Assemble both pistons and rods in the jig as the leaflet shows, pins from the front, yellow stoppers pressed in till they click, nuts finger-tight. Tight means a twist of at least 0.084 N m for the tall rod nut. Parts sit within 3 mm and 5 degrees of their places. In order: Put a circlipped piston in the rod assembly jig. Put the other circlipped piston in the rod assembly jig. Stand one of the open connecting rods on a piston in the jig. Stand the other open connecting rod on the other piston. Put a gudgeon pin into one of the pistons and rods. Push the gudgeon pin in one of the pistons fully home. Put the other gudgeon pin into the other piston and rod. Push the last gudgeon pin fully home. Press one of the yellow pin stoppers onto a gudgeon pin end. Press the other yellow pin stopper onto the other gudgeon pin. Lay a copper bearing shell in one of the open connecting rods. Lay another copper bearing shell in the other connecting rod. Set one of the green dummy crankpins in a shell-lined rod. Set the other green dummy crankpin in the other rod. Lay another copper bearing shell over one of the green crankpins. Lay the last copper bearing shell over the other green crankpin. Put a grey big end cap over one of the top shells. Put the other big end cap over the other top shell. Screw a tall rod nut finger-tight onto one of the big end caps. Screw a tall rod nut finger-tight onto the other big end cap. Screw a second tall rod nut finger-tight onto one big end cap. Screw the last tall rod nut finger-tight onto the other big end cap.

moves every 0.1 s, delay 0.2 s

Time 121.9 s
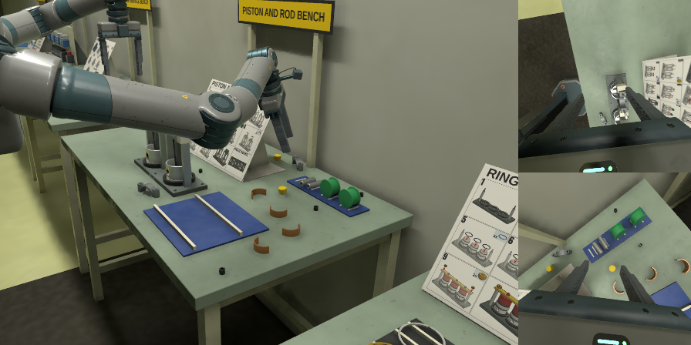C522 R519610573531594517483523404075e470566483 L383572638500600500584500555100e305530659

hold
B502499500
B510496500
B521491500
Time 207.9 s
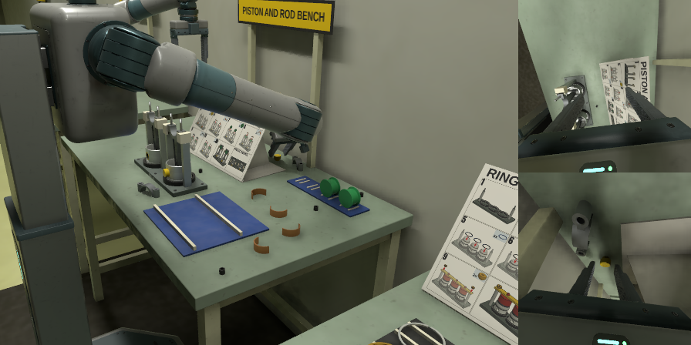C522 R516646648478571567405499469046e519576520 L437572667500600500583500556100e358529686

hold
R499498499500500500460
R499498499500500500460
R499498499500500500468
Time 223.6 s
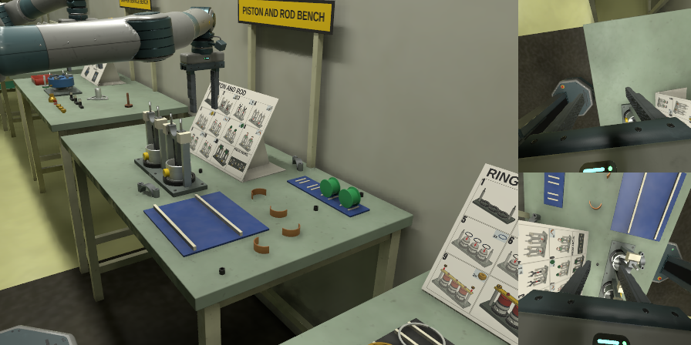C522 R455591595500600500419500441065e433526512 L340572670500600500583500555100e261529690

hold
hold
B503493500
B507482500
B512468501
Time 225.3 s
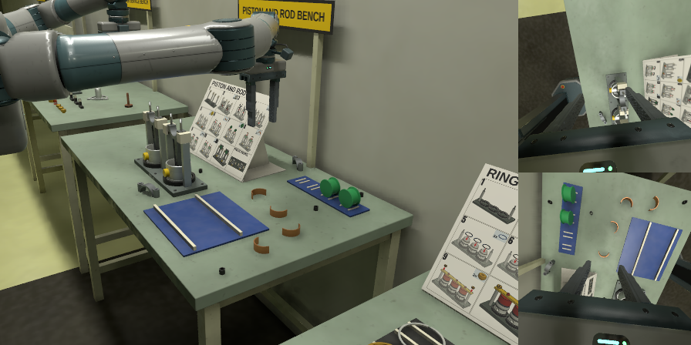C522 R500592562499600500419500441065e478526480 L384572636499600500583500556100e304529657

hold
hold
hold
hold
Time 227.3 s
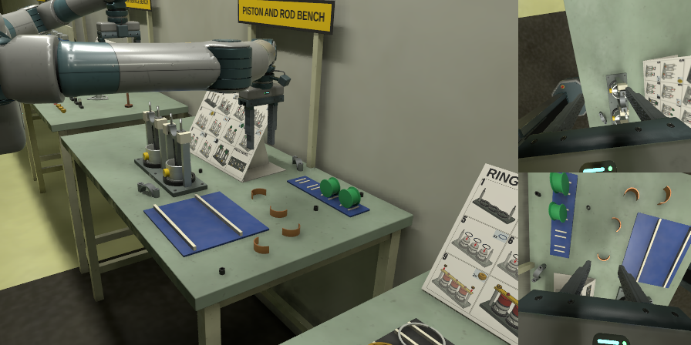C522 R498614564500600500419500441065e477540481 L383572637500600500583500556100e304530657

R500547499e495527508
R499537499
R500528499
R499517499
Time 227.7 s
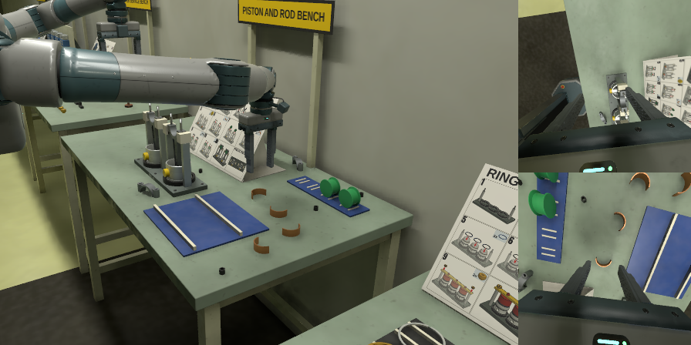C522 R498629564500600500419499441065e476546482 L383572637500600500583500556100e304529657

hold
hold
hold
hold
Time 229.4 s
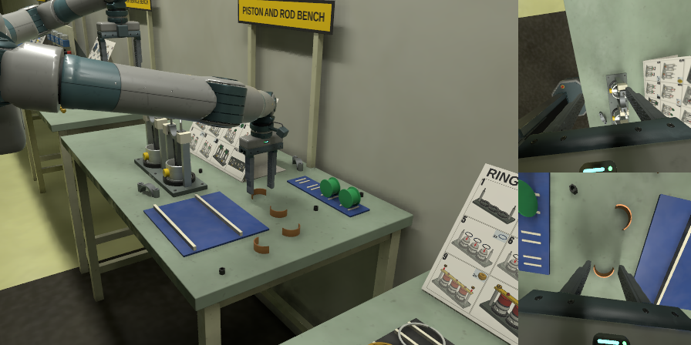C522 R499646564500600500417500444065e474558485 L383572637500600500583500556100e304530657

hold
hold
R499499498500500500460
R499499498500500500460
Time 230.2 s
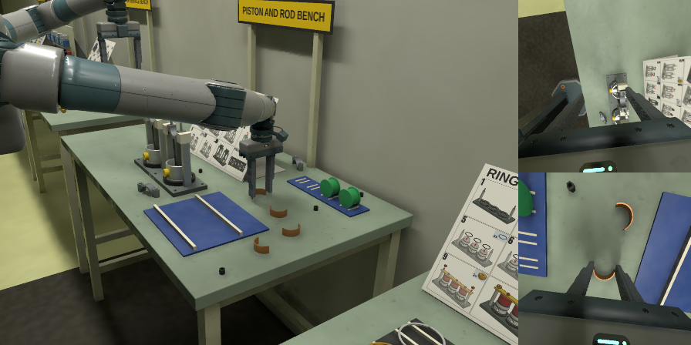C522 R499648563500600500417500444051e473558485 L383572637500600500583500556100e304530657

R499499498500500500500
hold
hold
hold
hold
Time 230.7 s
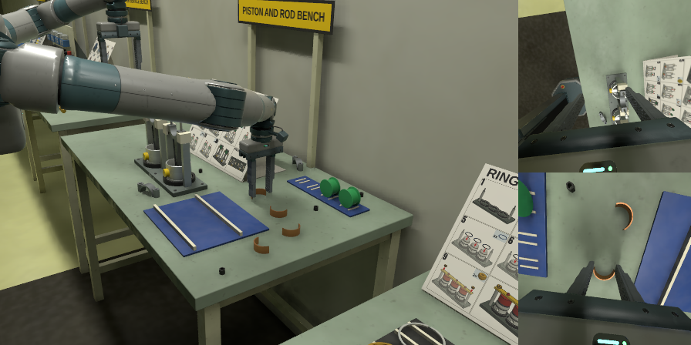C522 R499648563500600500417500445051e473558484 L383572637500600500583500556100e304530657

hold
R499489499
R499479499
R496463501501498497500e506479498
R492452503500495494500e506471495
R486441508500489486500e507460495
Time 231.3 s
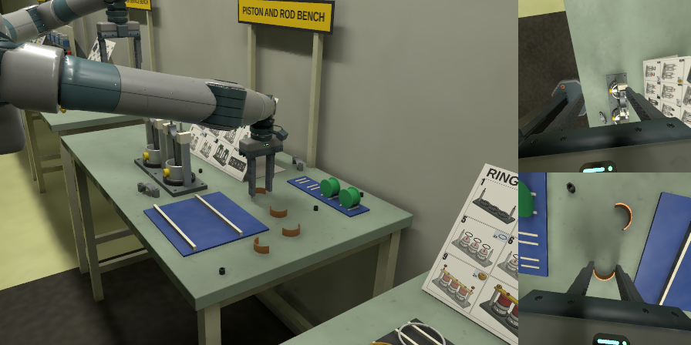C522 R499645564500600500417500445051e474556483 L383572637500600500583500556100e304530657

R479434512499483478500e506453498
R474432516498477470500e502449507
R471432518496475465500e497447518 Le504502500
R470435519494475464500
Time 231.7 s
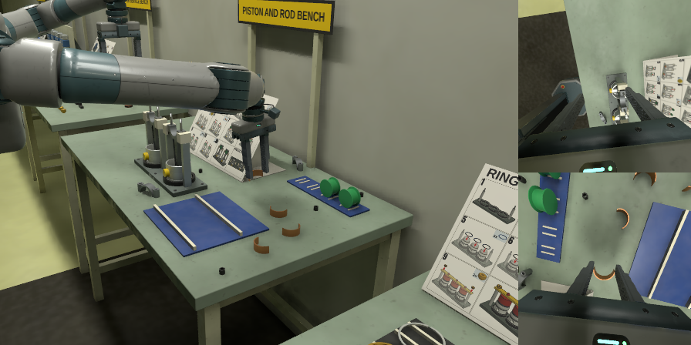C522 R496630566512599501422510438051e476546482 L383572637500600500583500556100e304529657

R470439519492476465500
R471442517491479467500
R472445516491482471500
R475452514492486476500
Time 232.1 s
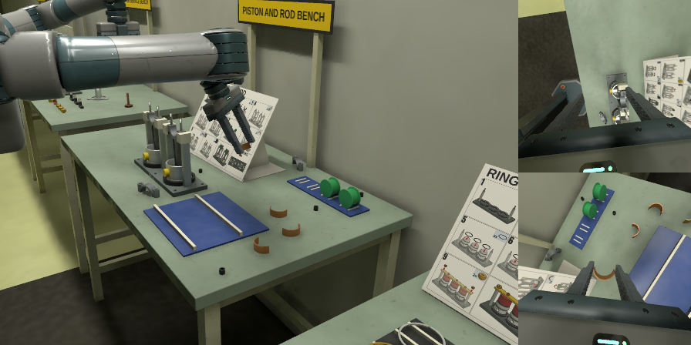C522 R486608572550586505453532417051e474527490 L382572637500600500583500556100e304530657

R478458512493490481500
R482466509494493486500
R485474506496496490500
R491483503
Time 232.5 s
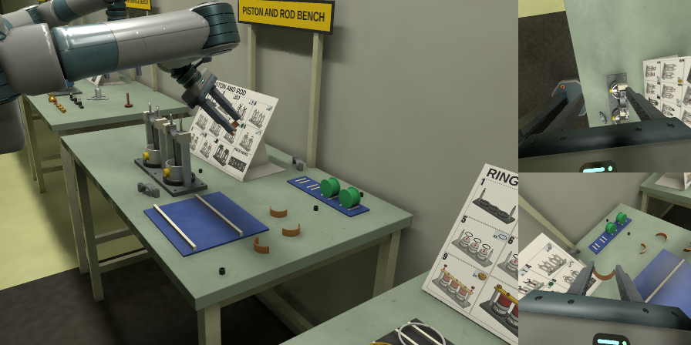C522 R479595577568573508474534410051e469520498 L383572637500600500583500556100e304530657

R494491501499499497500
hold
hold
hold
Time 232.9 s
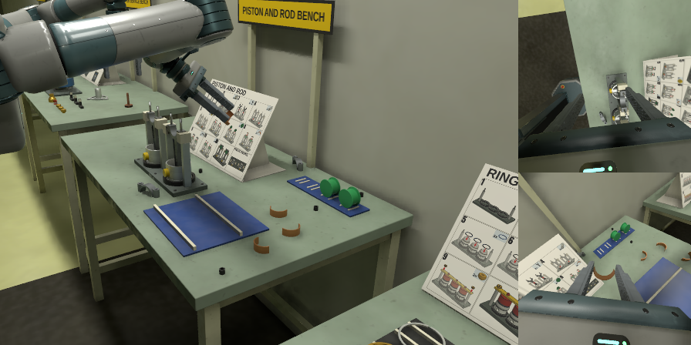C522 R475588579574567508480533408051e465515503 L383572637500600500583500556100e304530657

B499500500
B491500500
B477500501
B462501501
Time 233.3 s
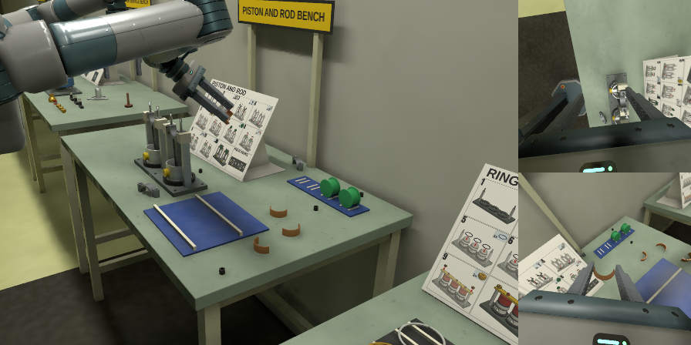C522 R475588579574567508480533408051e465515503 L383572637500600500583500556100e304530657

B450501501
B443501501
B443500501
B450500501
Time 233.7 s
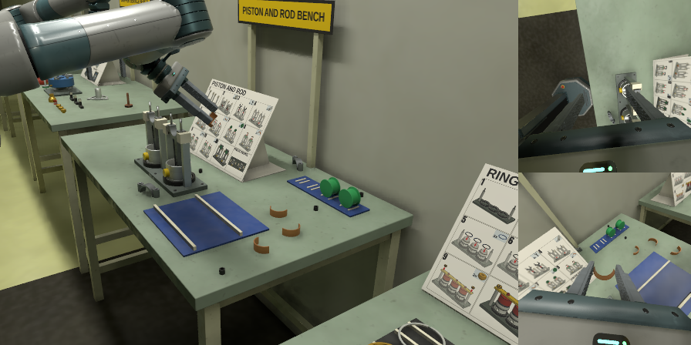C522 R460588570574567508480533408051e454515496 L368572628500600500583500556100e291529650

B462500501
B478501501
hold
hold
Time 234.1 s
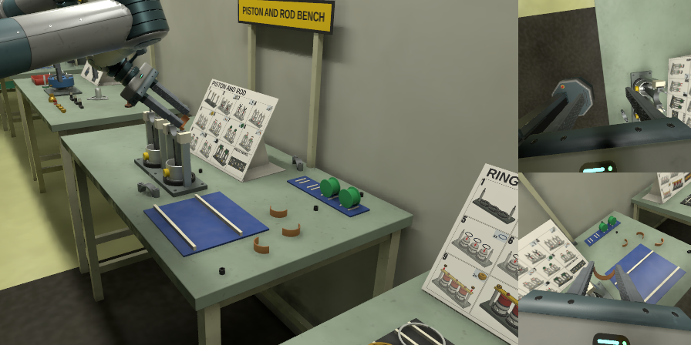C522 R443588560574566509481533408051e436516486 L351572618500600500582500557100e274530638

hold
R498498497500500500500
hold
hold
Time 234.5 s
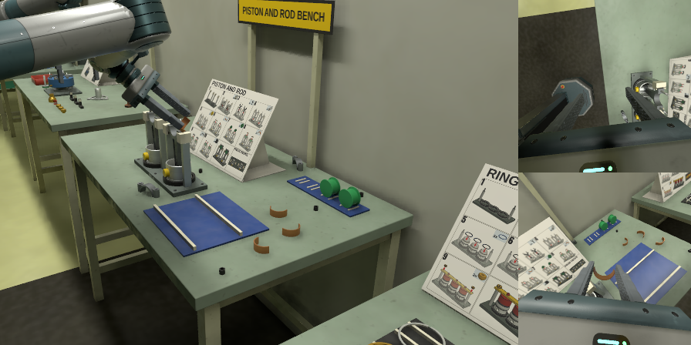C522 R445589561574567508480533408051e434515485 L352573619500600499582501557100e272530638

hold
hold
hold
hold
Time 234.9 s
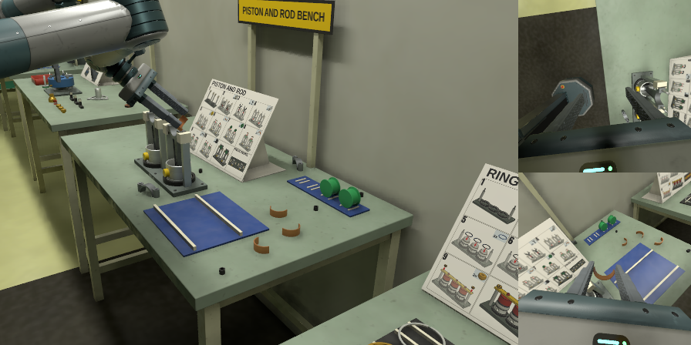C522 R443588560574567508481533408051e434515485 L350572618500600500582500557100e272529637

hold
hold
hold
hold
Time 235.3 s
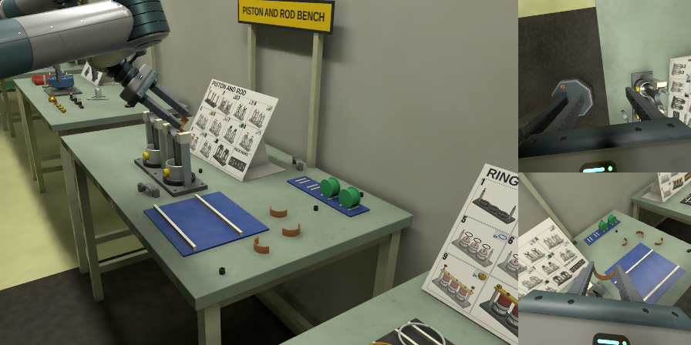C522 R444588560574567508481533408051e434515485 L351572618500600500582500557100e272530637

R495501502500497497500
R489503506499493493500
R482504510498487488500
R478504513498483483500
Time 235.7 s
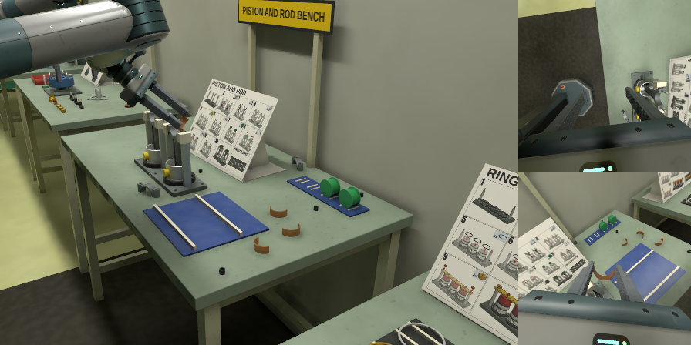C522 R443589561575566509482533407051e434515485 L351572618500600500582500557100e272530637

R476504515497479477500
R474505517495476472500
R472505519494475468500
R471504520493475465500
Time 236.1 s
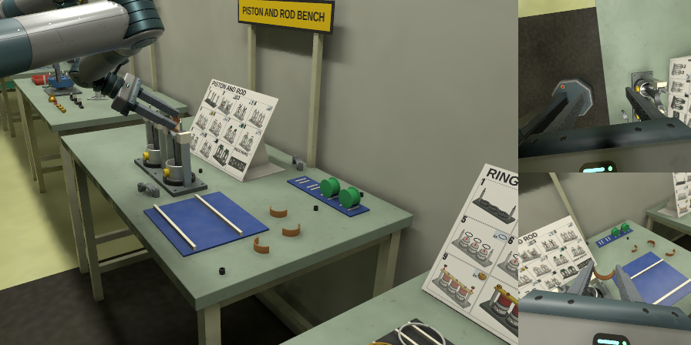C522 R437590565583552522505532405051e430516491 L351572618500600500582500557100e272530637

R469504521493477464500
R469504522494479465500e464529542
R471507525495483469500e473543532
R476511528496488475500e483552521
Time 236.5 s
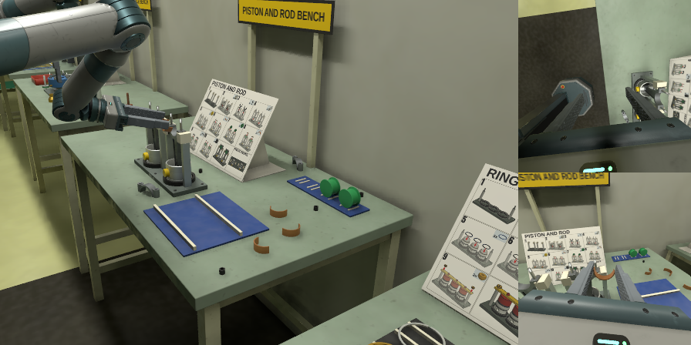C522 R427592572588518544542515410051e417520507 L351572618500600500582500557100e272530637

R490512528498493483500e494547510
R503511527499496490500e501538500
R512508521e508527493
R515505515e511519490
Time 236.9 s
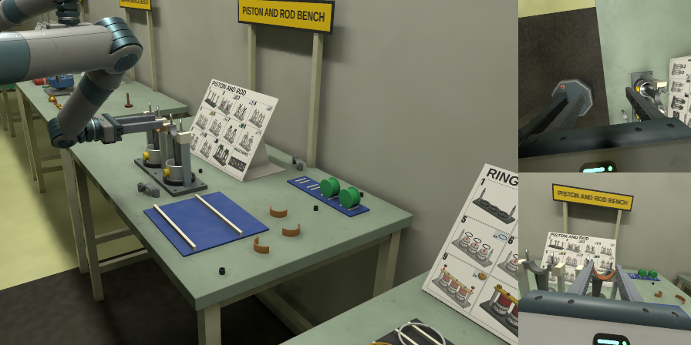C522 R422596581585501552552501415051e413534512 L351572618500600500582500557100e272530637

R512502508 Le501500500
hold
hold
hold
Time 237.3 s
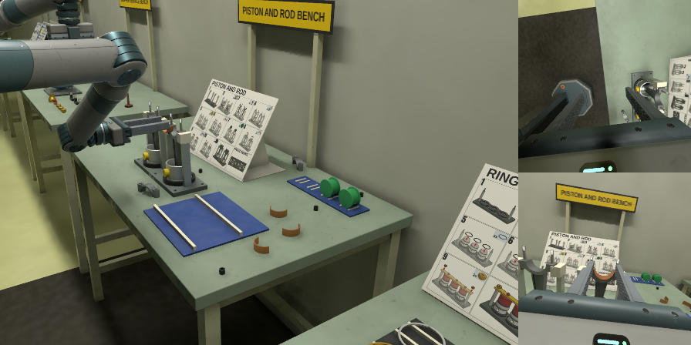C522 R426597585585499553553500415051e415538510 L351572618500600500582500557100e272530637

hold
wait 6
R504499501e504505496
R509500504e507508493
R514501507e510515489
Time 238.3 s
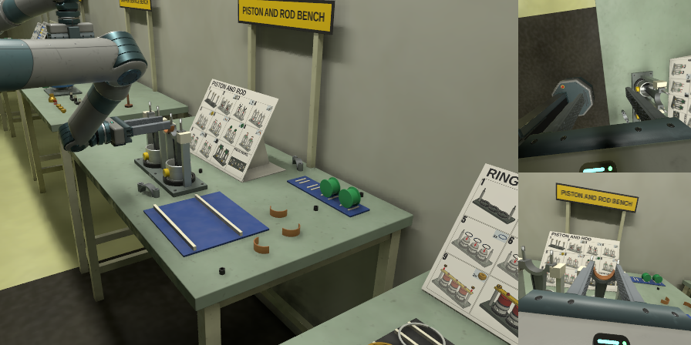C522 R426597586585500553553500415051e416538510 L351572618500600500582500557100e272529637

R516502509e511517488
R513504508500499500500e510519488
R510506505e507519491
R505505502e504514494
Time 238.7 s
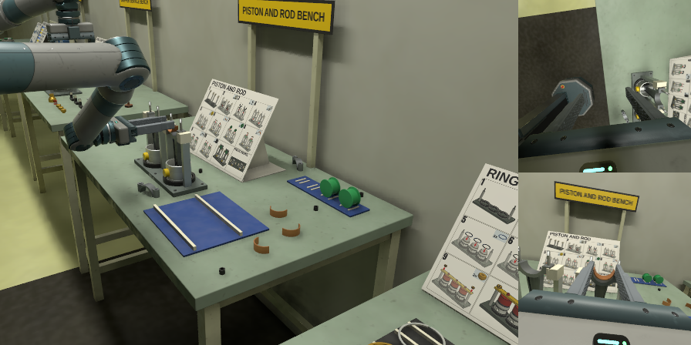C522 R430598588585500553553500415051e419543506 L351572618500600500582500557100e272530637

Re503509495
hold
hold
hold
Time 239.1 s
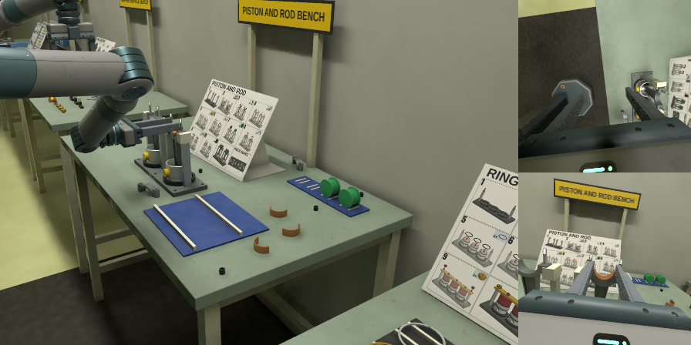C522 R432599589584500554554500416051e420546505 L351572618500600500582500557100e272529637

hold
R500499498500500500514
R500499498500500500508
hold
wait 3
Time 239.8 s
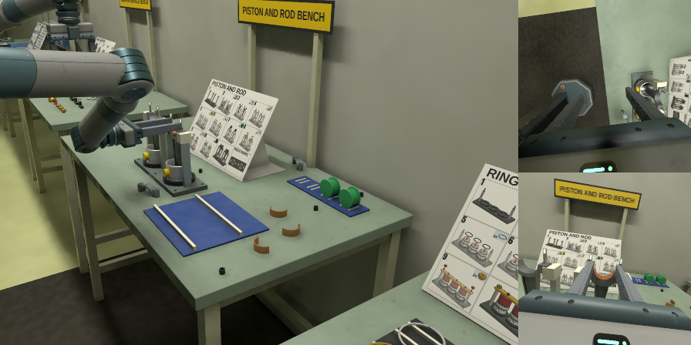C522 R432600589584500554554500416051e420546504 L351572618500600500582500557100e272529637

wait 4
R498498498
R492497493e502507497
R485494486e505510493
R485491472499500502500e513505485
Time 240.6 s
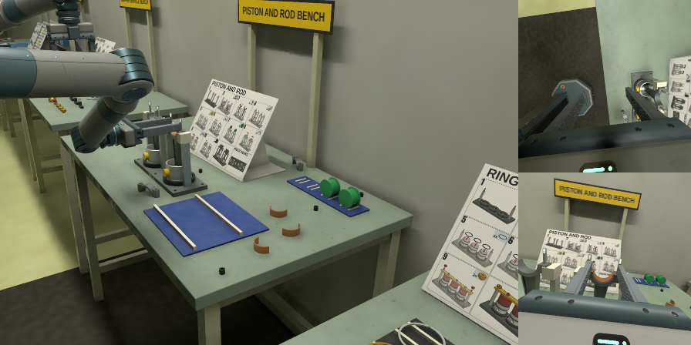C522 R432600589584500554554500416059e421546504 L351572618500600500582500557100e272529637

R491486459498500504500
R510484447495501509500
R529484439492501514500
R546485435489501519500
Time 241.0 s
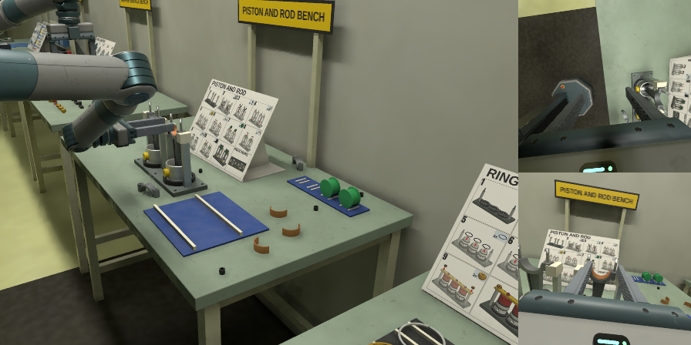C522 R428598583584502554554500416059e424547501 L351572618500600500582500557100e272529637

R555488433487500524500e551449408 Le501500500
R558491432485500527500
R558496431483500530500
R557502430482501532500
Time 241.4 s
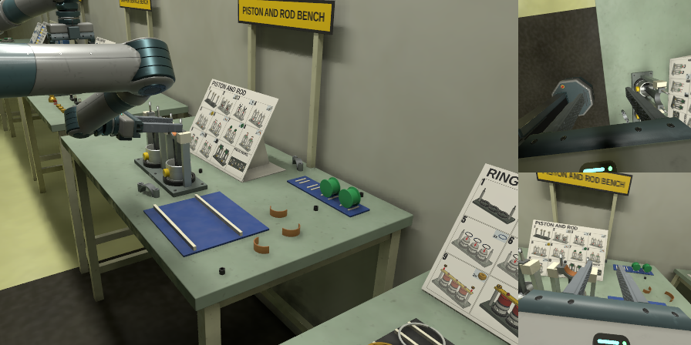C522 R442594563582526552553500416059e442532473 L351572618500600500582500557100e272529637

R555508429481501533500
R554516429481501535500
R553522430481501535500
R551528432481501535500
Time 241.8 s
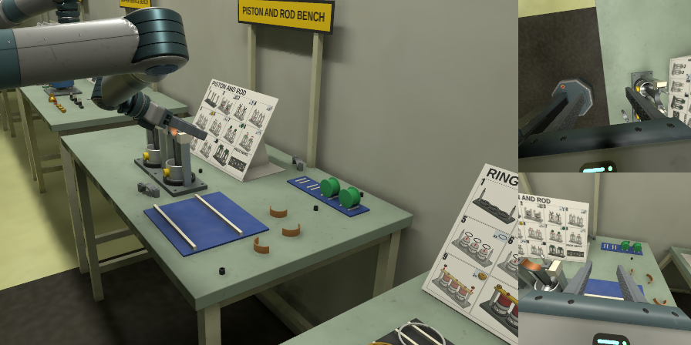C522 R460595542568560542552500415059e450518441 L351572618500600500582500557100e272529637

R549533434482501535500
R547537436483501533500
R547540437484501532500
R545542439485501529500
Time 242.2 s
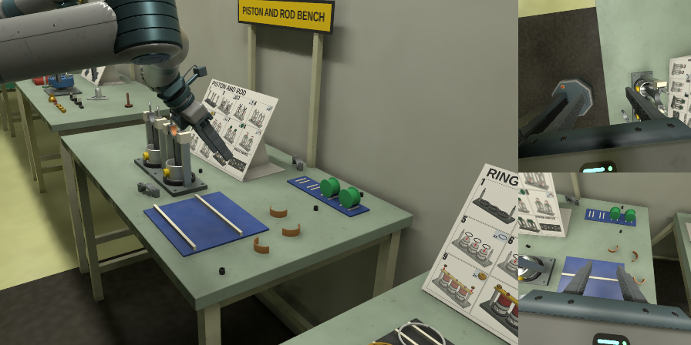C522 R475603524546585527551500414059e449514427 L351572618500600500582500557100e272529637

R542542442486500526500e505532509
R537541448488500521500e505534516
R531540456490500516500e504535519
R524539466493500511500e503533519
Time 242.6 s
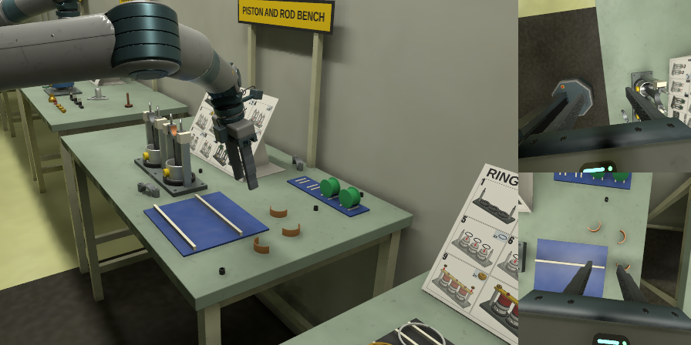C522 R490616505517598510550501413059e450520423 L351572618500600500582500557100e272529637

R517537476495500507500
R510532484
R505526492
R502517496
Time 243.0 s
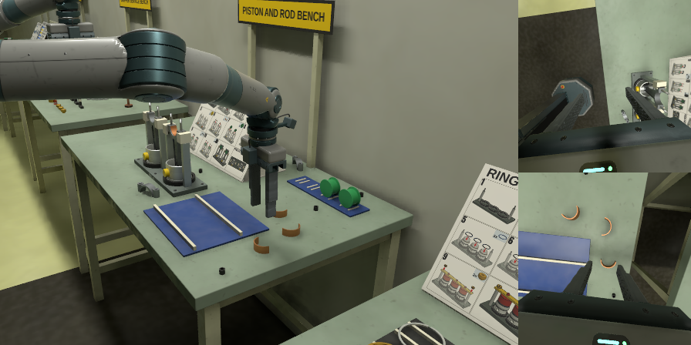C522 R500629493501600501550501413059e451532429 L351572618500600500582500557100e272529637

R500509498500500500500
hold
hold
hold
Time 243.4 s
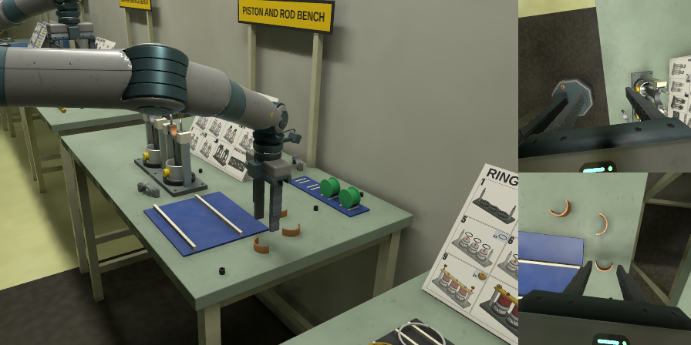C522 R501635492500600500550500413059e451535430 L351572618500600500582500557100e271529637

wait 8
R499508499500501500507
R499517499
R499526499500502500500
R499530500e499520512
